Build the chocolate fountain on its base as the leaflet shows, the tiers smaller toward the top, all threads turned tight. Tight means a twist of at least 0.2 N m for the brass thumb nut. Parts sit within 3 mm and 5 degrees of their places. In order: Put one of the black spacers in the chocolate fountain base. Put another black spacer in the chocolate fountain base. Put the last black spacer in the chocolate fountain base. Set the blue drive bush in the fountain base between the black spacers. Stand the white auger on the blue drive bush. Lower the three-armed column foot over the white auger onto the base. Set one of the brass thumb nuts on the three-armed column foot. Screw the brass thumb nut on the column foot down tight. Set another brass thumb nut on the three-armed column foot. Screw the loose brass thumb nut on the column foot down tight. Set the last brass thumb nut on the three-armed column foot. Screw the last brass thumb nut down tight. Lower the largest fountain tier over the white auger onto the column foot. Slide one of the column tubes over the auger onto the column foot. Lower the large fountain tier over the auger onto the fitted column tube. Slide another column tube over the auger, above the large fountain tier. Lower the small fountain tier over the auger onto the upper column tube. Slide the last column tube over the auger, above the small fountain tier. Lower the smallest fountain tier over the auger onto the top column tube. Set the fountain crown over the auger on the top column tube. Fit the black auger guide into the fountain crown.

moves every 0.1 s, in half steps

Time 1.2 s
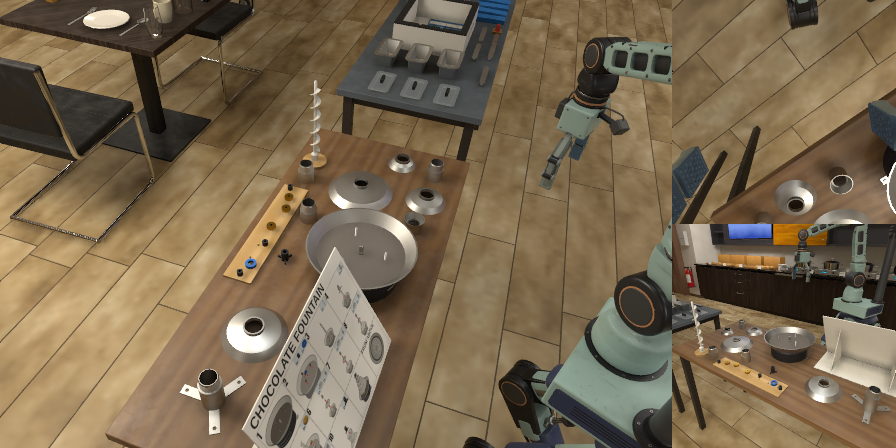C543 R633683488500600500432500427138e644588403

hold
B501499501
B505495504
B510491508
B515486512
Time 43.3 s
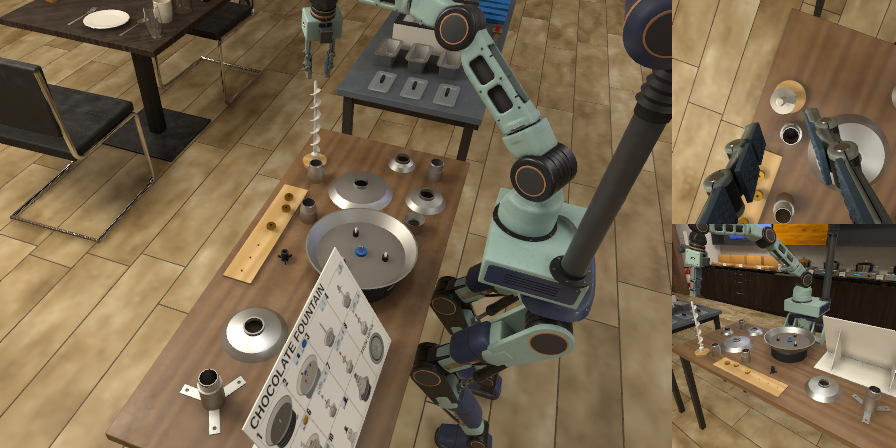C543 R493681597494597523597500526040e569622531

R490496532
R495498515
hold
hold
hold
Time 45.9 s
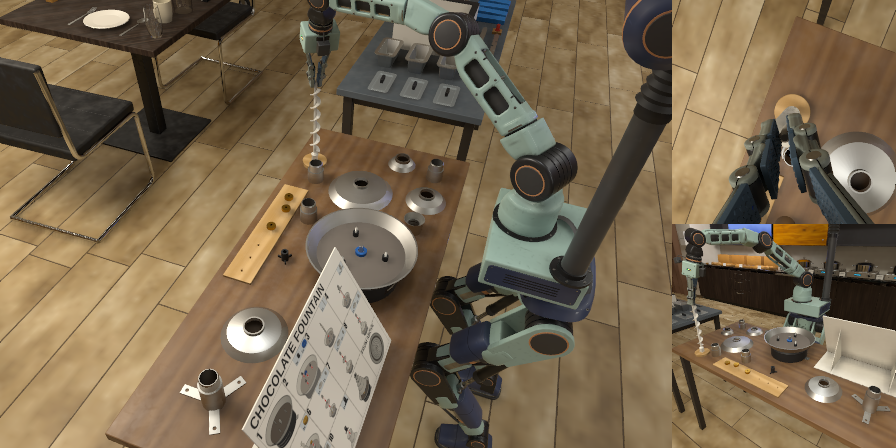C543 R492693603494597525596500527009e569626535

R501500502500500500497e516510525
R500500500498500501497e514512522
R500500500498500501497e514514522
R500500500500500500497e512516524
R499500498500500500497e511518522
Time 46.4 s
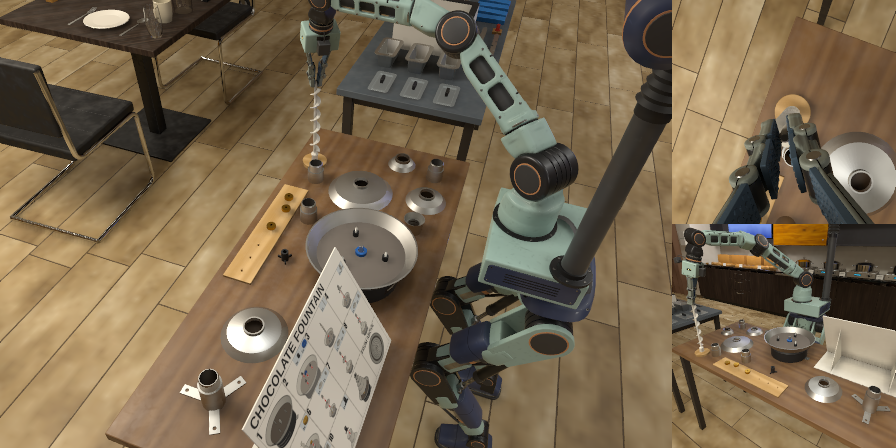C543 R492692603493597525596500527009e573630542

R500500500500500500497e511520522
Re508520522
R500486500
R499466498500500500497
R501444489
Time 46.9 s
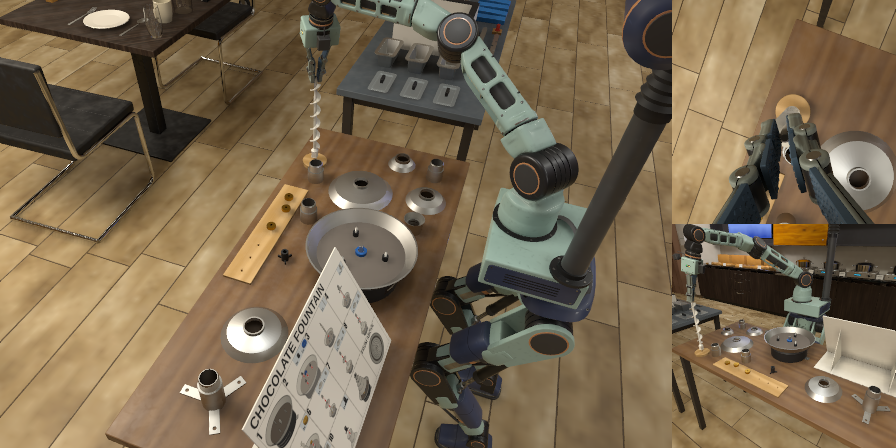C543 R492689603493597524596500526009e573633544

R506430479500500500497
R513426457e518462484
R518432432500502500497
R525444415
R526454407500502500497
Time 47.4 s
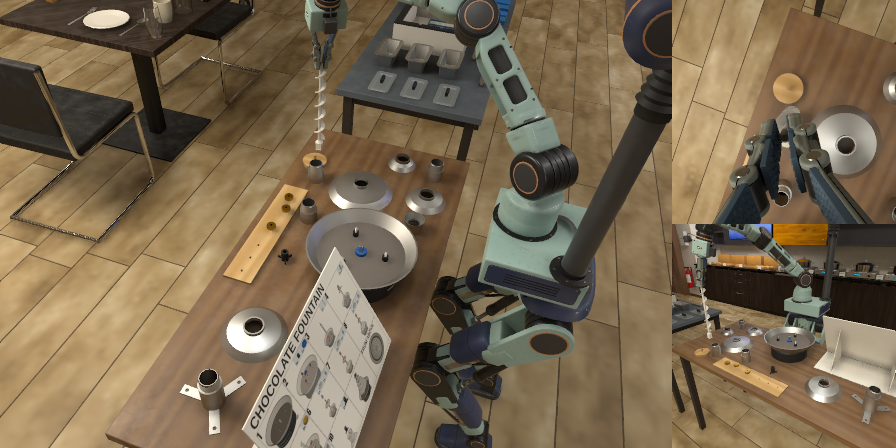C543 R497670586493597525597500526009e581620539

R527464406499502498497
R527470403499502498497
R529474402497502500497
R529478402497502500500e540460463
R528482400499502498497
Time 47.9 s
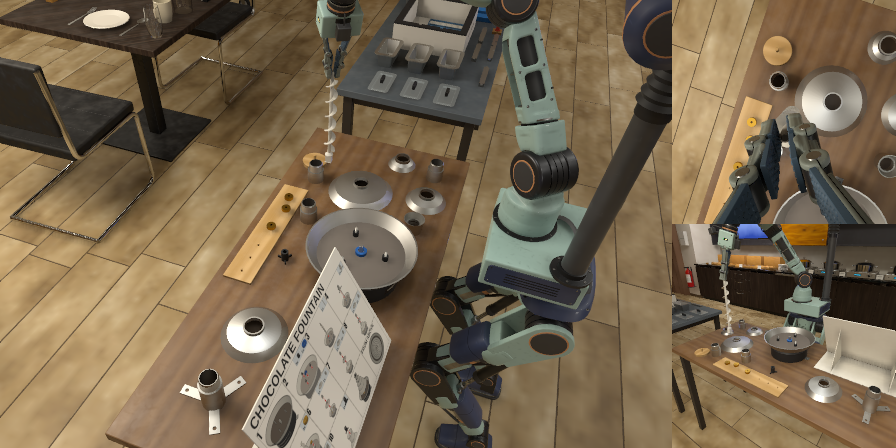C543 R504662559493596526597500524009e593605528

R528484400499502498497
R528484400
R528486400497502500500
R528490400499504498500
R529494399e525474447
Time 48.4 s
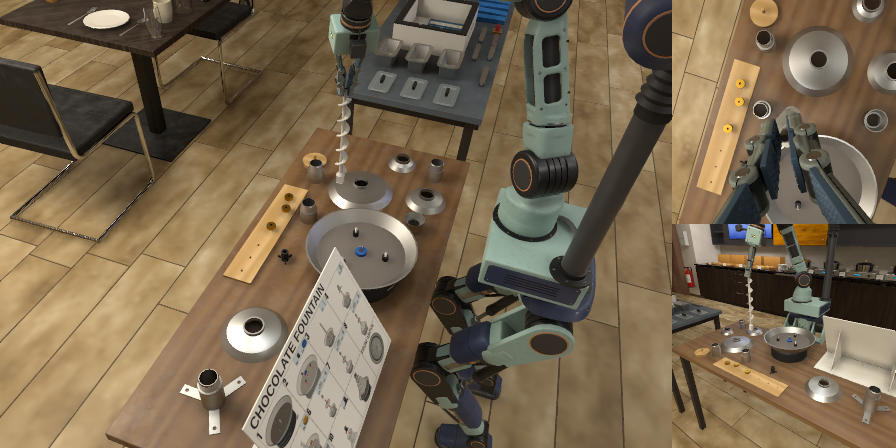C543 R511659531494596526598500522009e602595512

R528496400499502498500
R528498400499502498497
R528500397
R528504400500502500500e524482427
R527510403e521490453
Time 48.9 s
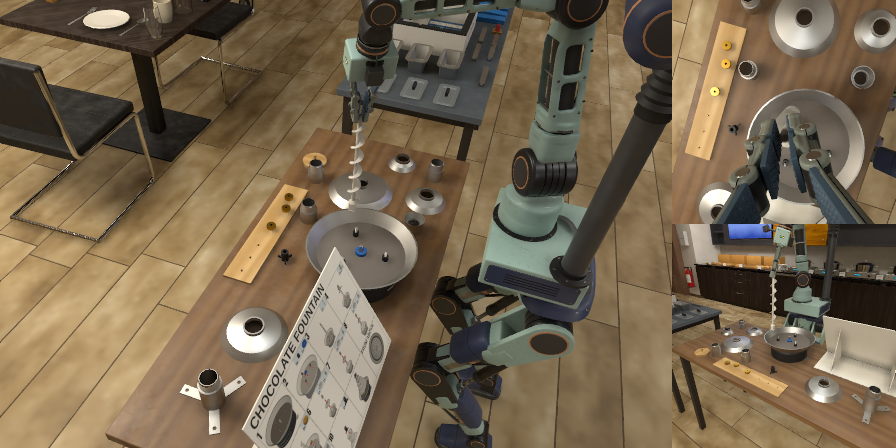C543 R519659503495596526598500520009e609589494

R527516406499502498500e512498487
R526522417e507500499
R519526433e503498497
R512528456e502498493
R506526476e501500492
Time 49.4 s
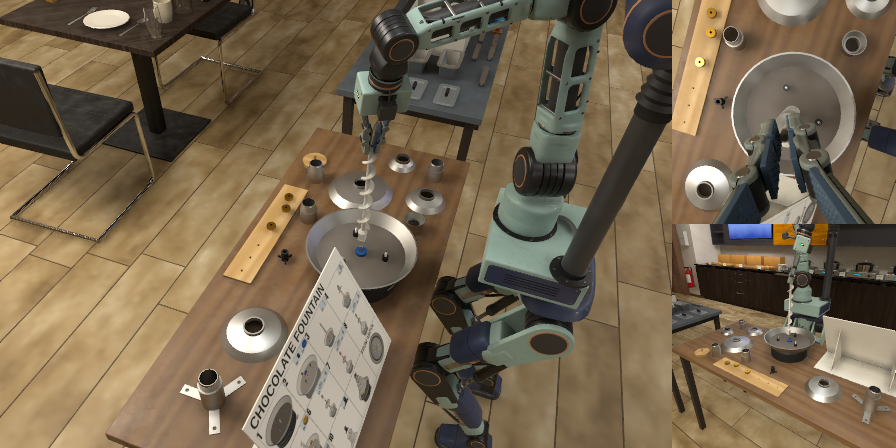C543 R524666485495597526598499519009e611589490

R503516492e502500496
R500506497
R500500500498502501497
R500500500
R500500503500500500500
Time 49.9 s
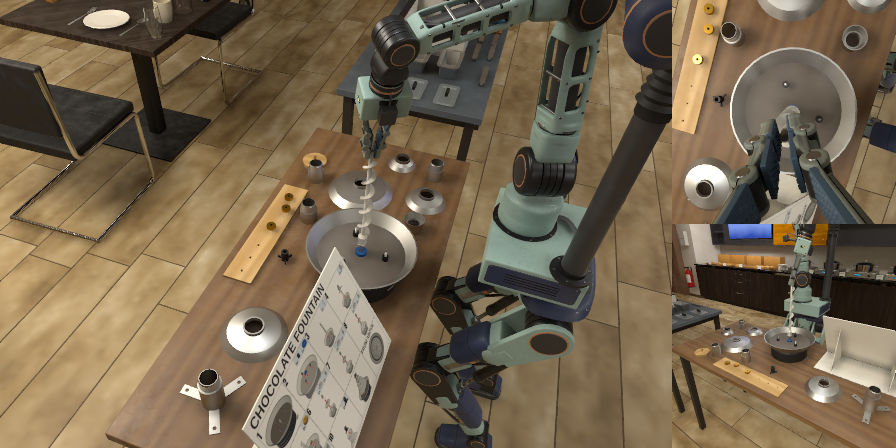C543 R524668484495597525598500518009e611589490

hold
hold
hold
R500506500
R500514500
R499516498
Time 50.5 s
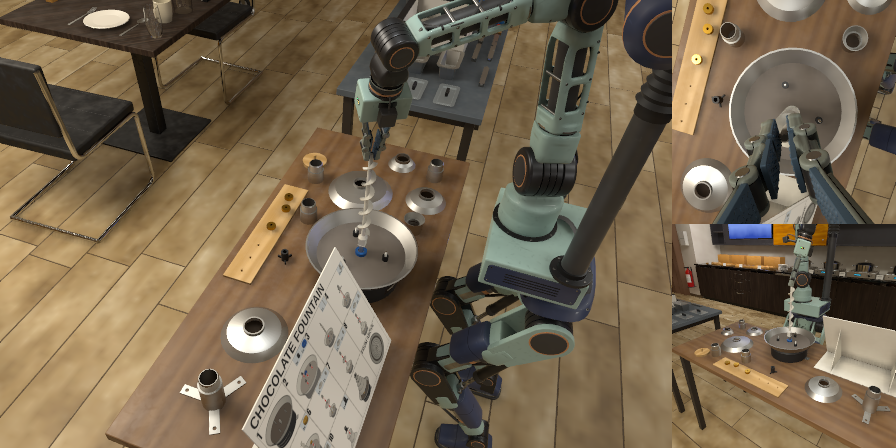C543 R524669484495597525598500519009e611589489

R499516498497500500500
R500520500
R501524502
R500516500
hold
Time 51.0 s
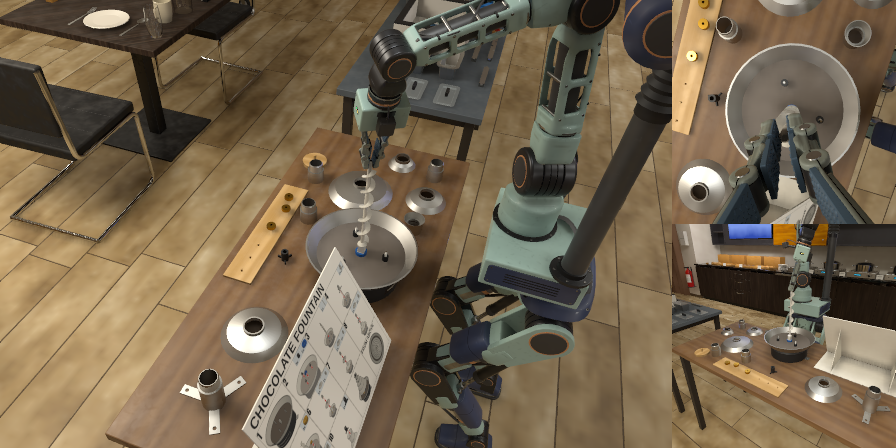C543 R524674484495597524598500519010e611588486

hold
R500500500500500500540
R500500500500500500540
R500500500500500500540
R500500500500500500540
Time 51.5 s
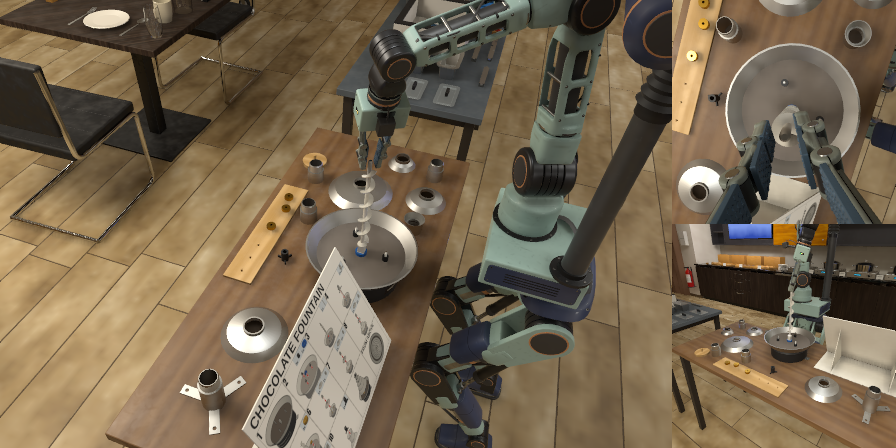C543 R524674484495597524598500519028e611588486

R500500500500500500540
R500500500500500500528
hold
hold
R500498500
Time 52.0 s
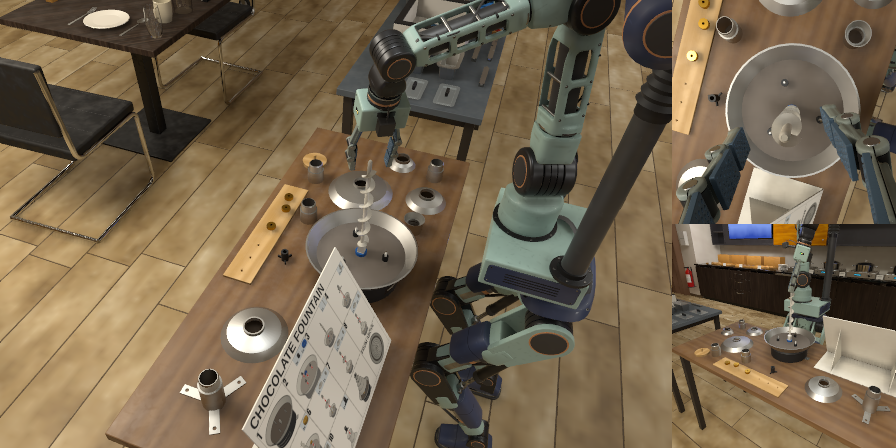C543 R524674484495597524598500519070e611588486

R500480500
R500458500
R500434500497504500500e504502520
R499414498493506498500e502500506
R499404496492508497500e499498490
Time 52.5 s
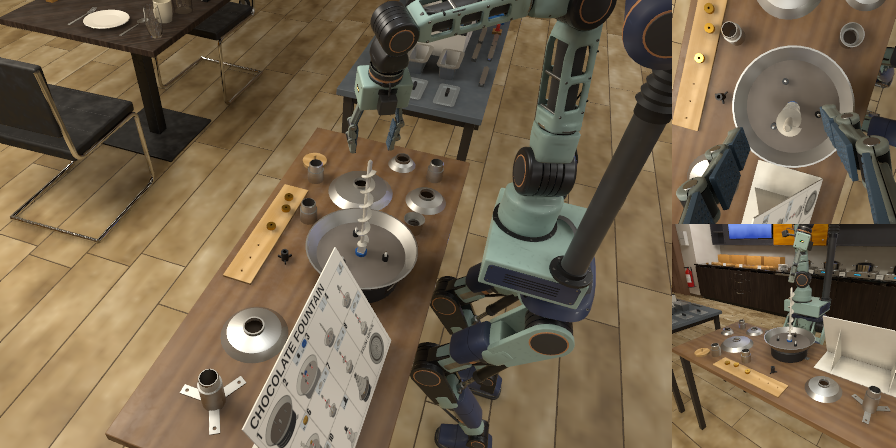C543 R524663484496597523599500517070e611589491

R496408495492508497500e496498467
R495428491493508498500
R491450487494506500500
R487486482494504500500
R480526480494504500500
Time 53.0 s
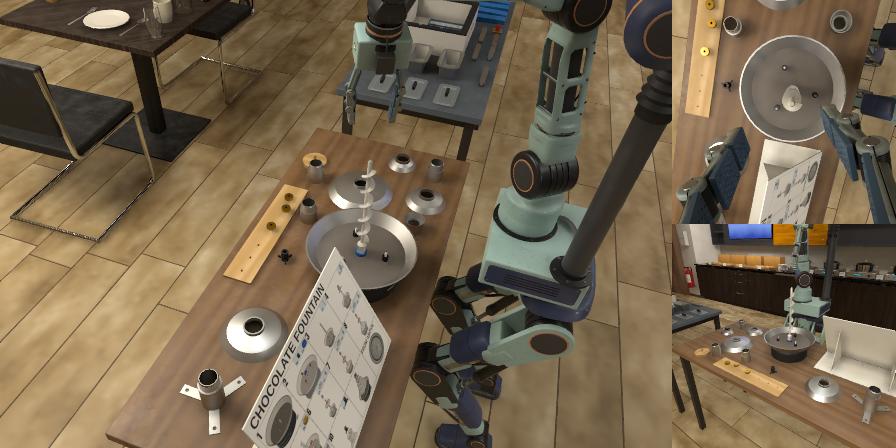C543 R521644481498599515599500510070e607589490

R474556470494508500500
R469576464492508499500
R465588462489510499500
R464588457489510499500
R460586450488510502500
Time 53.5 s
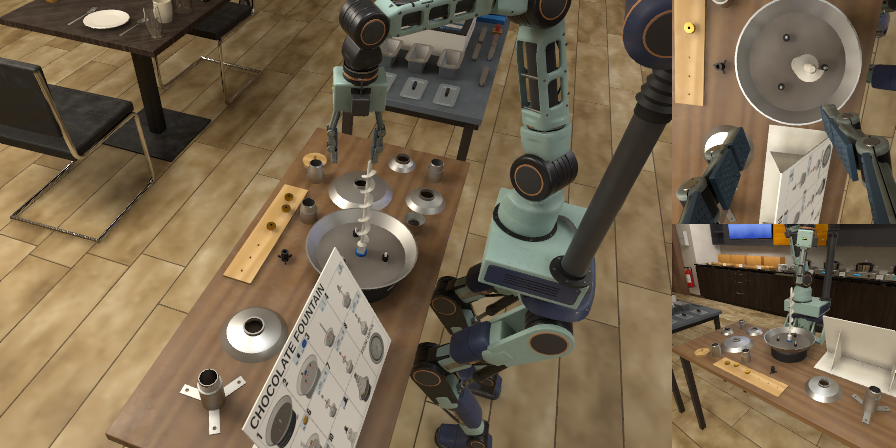C543 R513665472501600507600499502070e593594500

R457578450488510502500
R461562454491508502500
R461550457493504501500
R470534468496502501500
R478522477497502503500
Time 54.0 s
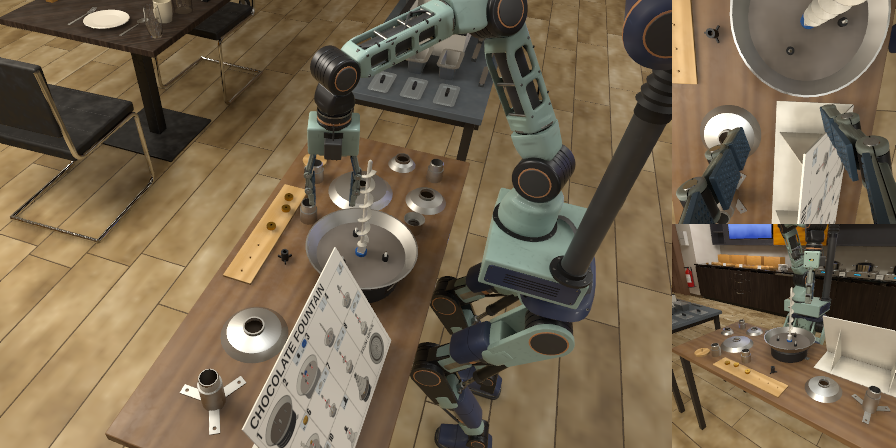C543 R502681460501600500600499496070e577601503

R488508486
R496502495
hold
hold
hold
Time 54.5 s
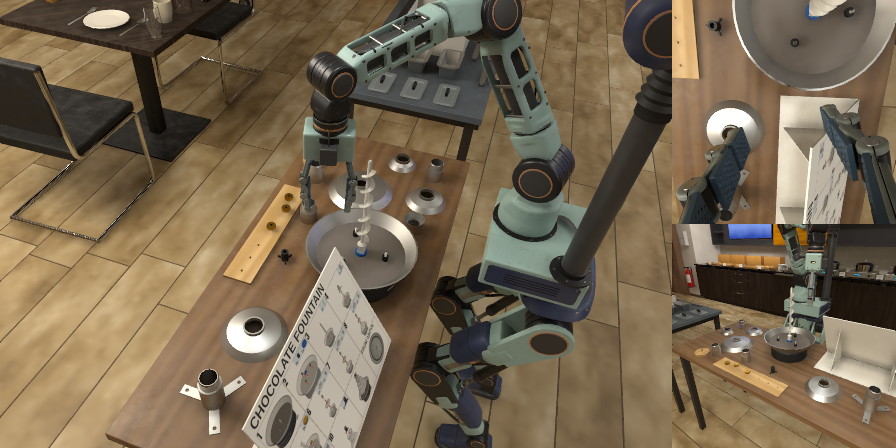C543 R501682458500600500600500495070e576602502

R500494500e498496504
R500480500e497482505
R500464500e498466501
R500452500e502458499
R500450500e502458499
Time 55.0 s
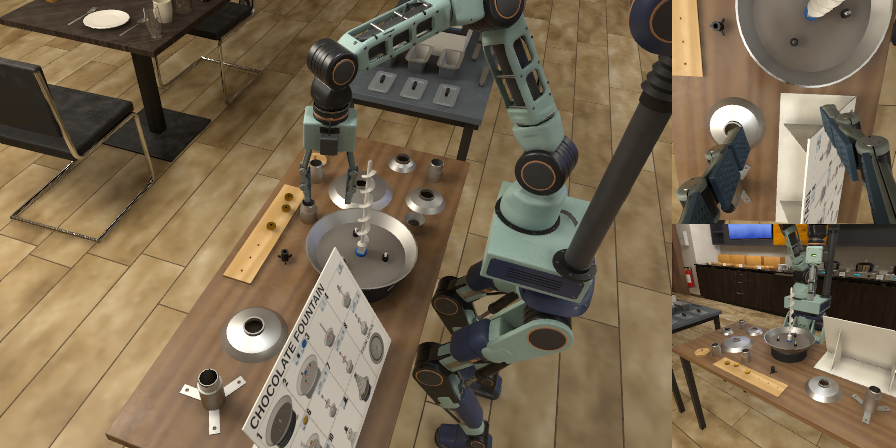C543 R501675458500600500600500495070e576596503

R500454500e502458499
R500460500e500460500
R500460500e500460500
R500464500e498462501
R500476500e497464503
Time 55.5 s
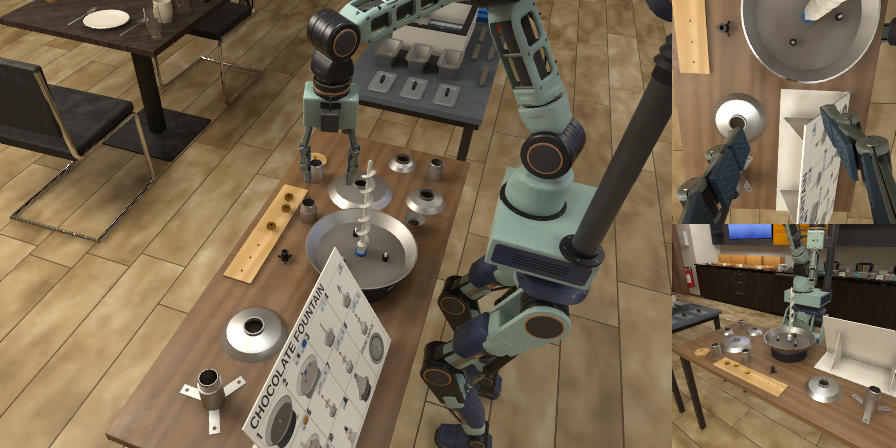C543 R501664458500600500600500495070e576584503

hold
hold
hold
hold
hold
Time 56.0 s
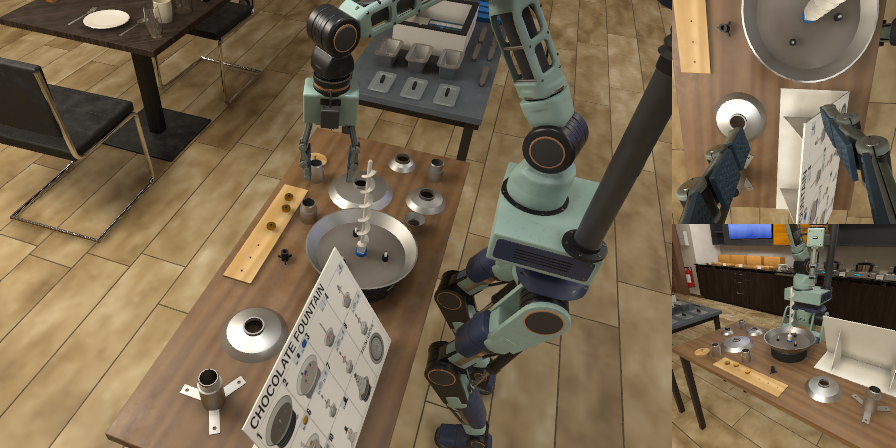C543 R501662458500600500600500495070e575582503

R497486497
R491478489
R477488473497502500500
R458506454494504500500
R445526442490508501500
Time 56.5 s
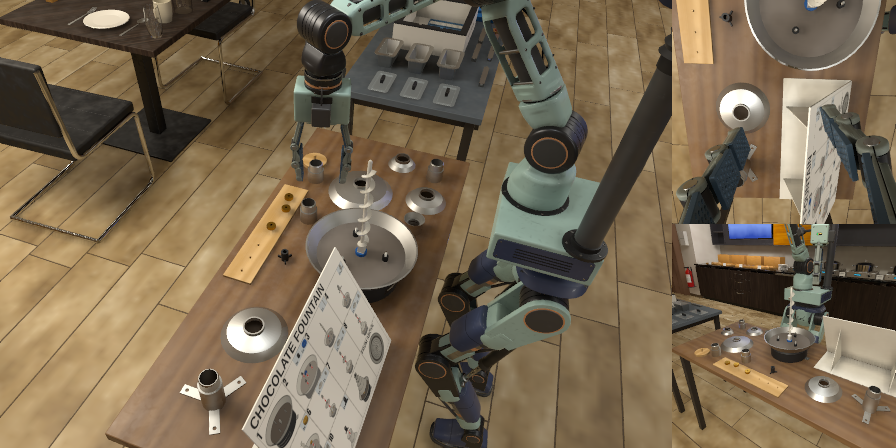C543 R495660452500600497600500494070e569585500

R440540433486514502500
R439550431484516503500
R439554431483516504500
R440558433481518506500
R441560434480518507500
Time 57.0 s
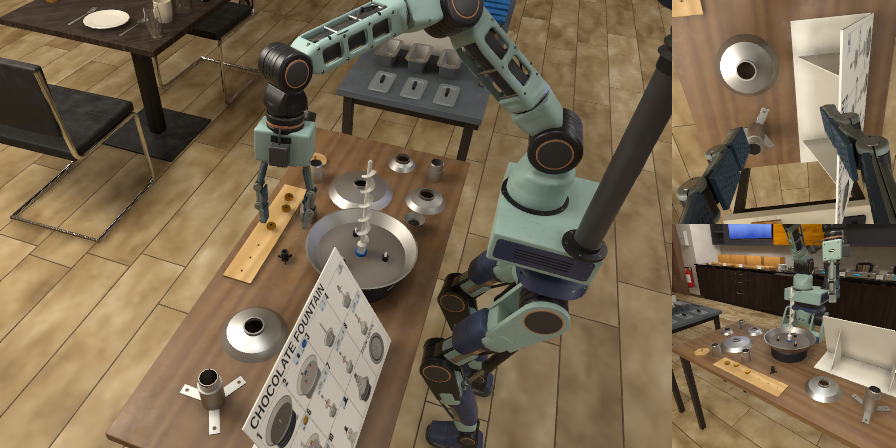C543 R480672436498599485598499481070e553598494

R444562437480518507500e458548494
R445562439480518507500
R444566440481518508500
R447570440481518508500
R448572442481518508500
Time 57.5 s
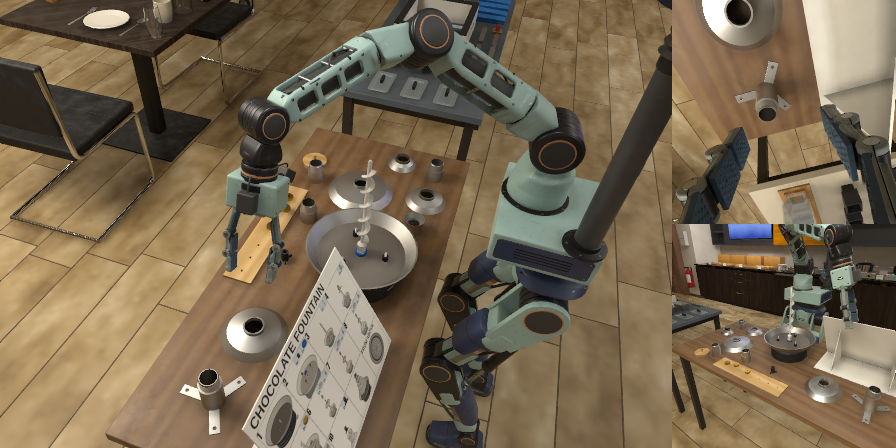C543 R465690419489595469594500465070e542611490

R449574446481518508500
R452576447482518510500
R454580450483518511500
R461582454483518511500
R465582462485516510500
